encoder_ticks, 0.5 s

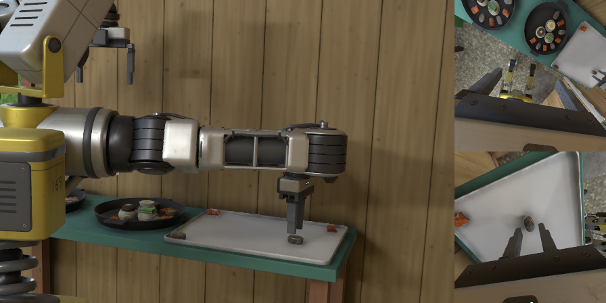R joints 68 90 -71 98 -90 87 -59, 360 -497 47, 0 0 -100, -92 39 0, 34. L joints 132 0 -92 57 128 -110 64, 402 -31 372, 0 0 -100, 0 -100 0, 110. Torso joints 338. Base. Camera -944 -415 422, 99 6 -16, 7 -100 3
2825,3068,1238,3163,1021,3038,1378,34,3553,2047,1003,2702,3507,798,2775,110,338,0,0,2048

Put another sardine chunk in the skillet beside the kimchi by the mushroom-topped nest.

2796,3062,1217,3157,1012,2989,1378,28,3553,2047,1003,2702,3507,798,2775,110,338,0,0,2048
